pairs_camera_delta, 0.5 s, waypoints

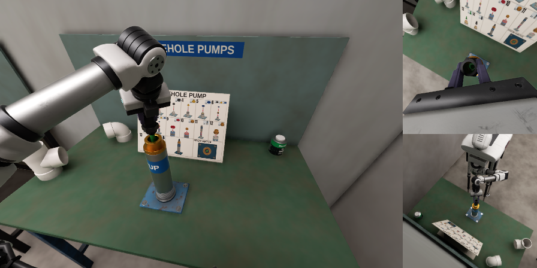R -162 -48 470, -25 44 86, 87 -29 41, 28. Base. Head 5 36. Camera 647, 0 -81 -59

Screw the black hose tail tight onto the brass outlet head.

position x=+0 y=+11 z=+8 grip=-9 | base forward=+0 left=+0 turn_left=+0.0
